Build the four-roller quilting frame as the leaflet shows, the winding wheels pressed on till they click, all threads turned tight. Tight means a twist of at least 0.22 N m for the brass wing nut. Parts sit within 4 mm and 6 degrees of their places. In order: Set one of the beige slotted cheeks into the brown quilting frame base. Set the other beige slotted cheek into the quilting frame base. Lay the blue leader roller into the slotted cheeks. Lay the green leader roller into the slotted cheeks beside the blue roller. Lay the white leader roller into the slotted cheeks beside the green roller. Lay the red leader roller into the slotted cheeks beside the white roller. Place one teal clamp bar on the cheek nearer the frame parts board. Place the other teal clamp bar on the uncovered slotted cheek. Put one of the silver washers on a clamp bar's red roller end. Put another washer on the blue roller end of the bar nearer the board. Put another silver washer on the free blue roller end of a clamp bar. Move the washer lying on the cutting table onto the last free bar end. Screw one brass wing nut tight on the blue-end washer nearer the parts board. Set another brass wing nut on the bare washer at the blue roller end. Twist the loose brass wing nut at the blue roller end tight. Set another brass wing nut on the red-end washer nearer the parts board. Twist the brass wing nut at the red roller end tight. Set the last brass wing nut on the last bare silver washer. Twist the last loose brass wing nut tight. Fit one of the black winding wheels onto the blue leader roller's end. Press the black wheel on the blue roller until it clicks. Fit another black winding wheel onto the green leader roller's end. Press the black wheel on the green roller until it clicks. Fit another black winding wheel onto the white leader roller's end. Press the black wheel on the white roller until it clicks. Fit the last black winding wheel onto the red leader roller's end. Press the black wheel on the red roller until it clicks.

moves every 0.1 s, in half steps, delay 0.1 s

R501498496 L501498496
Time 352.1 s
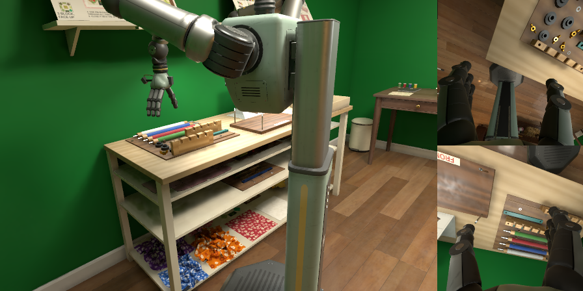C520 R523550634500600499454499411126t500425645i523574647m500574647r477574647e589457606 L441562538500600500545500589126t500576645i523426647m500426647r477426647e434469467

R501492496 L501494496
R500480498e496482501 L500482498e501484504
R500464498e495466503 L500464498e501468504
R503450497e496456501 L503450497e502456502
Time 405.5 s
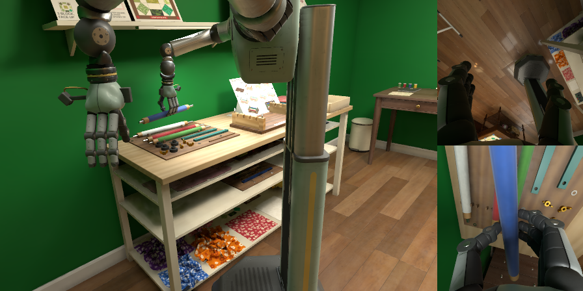C520 R428584621489599507584513448026t500477644i523521646m500520646r477520646e504488634 L439553400500600500500500600126t500576645i523426647m500426647r477426647e494463356

B491495463
B488494451
B485493441
B483492434
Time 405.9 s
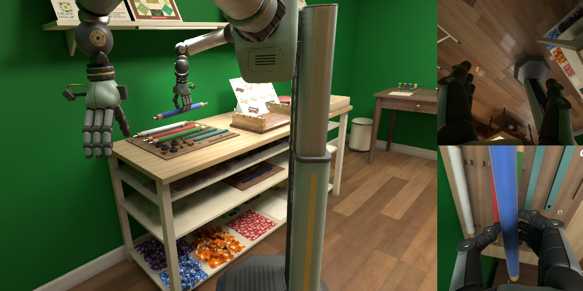C520 R449584637490599509577513438026t500477644i523521646m500520646r477520646e522488639 L433553416500600500512500599126t500576645i523426647m500426647r477426647e484463363

B482491428
B482491425
B482492428
B482492430
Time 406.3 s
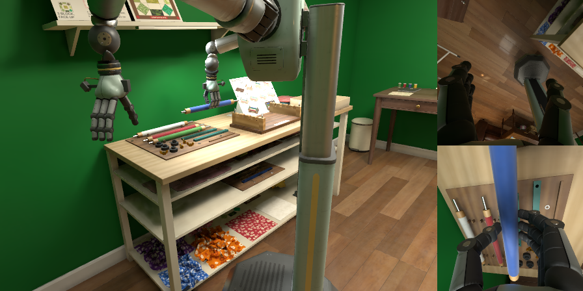C520 R491584658492599510562513423026t500477644i523521646m500520646r477520646e561488644 L427553445500600500533500594126t500576645i523426647m500426647r477426647e466463382

B484493437
B487494446
B490495459
B493496471
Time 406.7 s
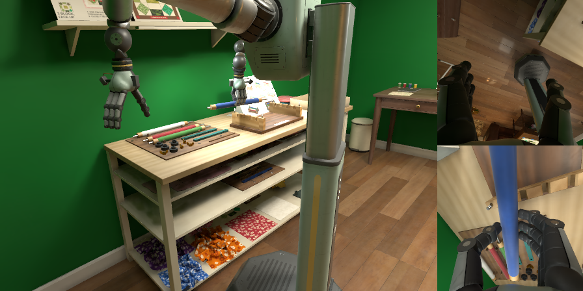C520 R528584668493599512548513413026t500477644i523521646m500520646r477520646e597488641 L428553470500600500550500587126t500576645i523426647m500426647r477426647e454463402

B497498486
hold
hold
hold
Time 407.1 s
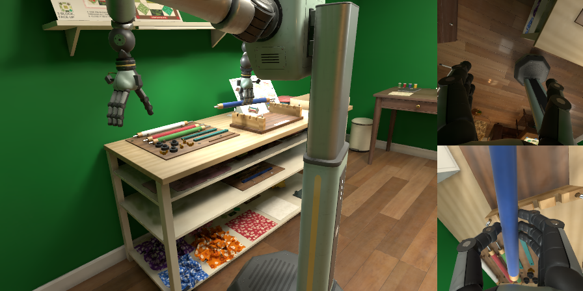C520 R535584669494599512544513411026t500477644i523521646m500520646r477520646e607488640 L428553475500600500553500585126t500576645i523426647m500426647r477426647e451463409

hold
hold
hold
hold
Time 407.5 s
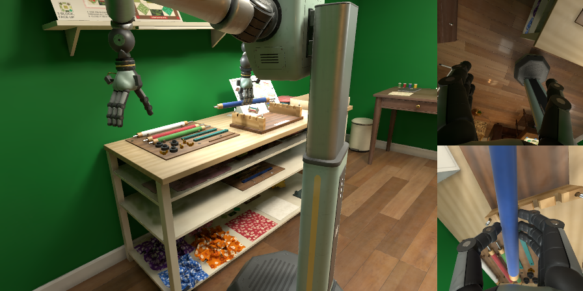C520 R536584669494599512545513411026t500477644i523521646m500520646r477520646e607488640 L428553475500600500553500585126t500576645i523426647m500426647r477426647e451463408

hold
hold
R512496511502496500500
R525496528503494503500
